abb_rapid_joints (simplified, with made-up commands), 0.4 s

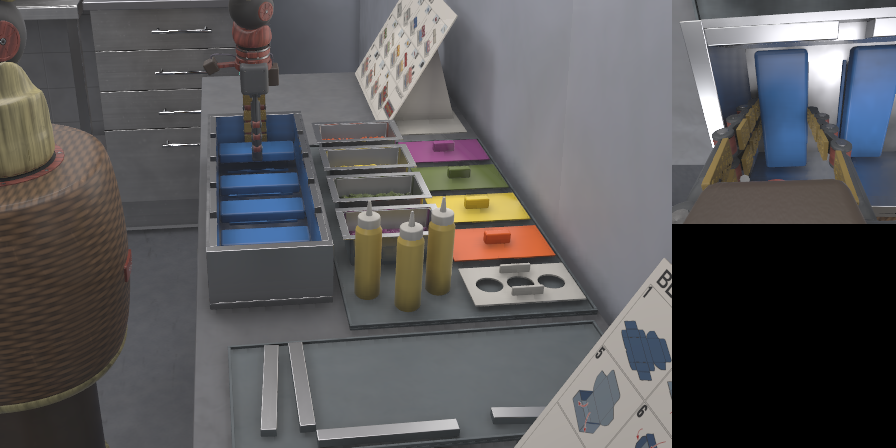R joints -47 24 37 91 5 26 40, 405 414 60, 0 5 -100, 4 -100 -5, 55. Torso joints 355. Base. Camera 424 -1225 749, 8 88 -47, 100 -8 1
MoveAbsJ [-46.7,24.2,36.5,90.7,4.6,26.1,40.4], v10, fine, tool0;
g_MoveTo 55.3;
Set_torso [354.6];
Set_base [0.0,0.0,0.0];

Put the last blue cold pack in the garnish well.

MoveAbsJ [-46.9,25.7,37.3,90.0,5.0,24.3,40.2], v50, fine, tool0;
g_MoveTo 49.6;
Set_base [0.0,-0.1,0.0];
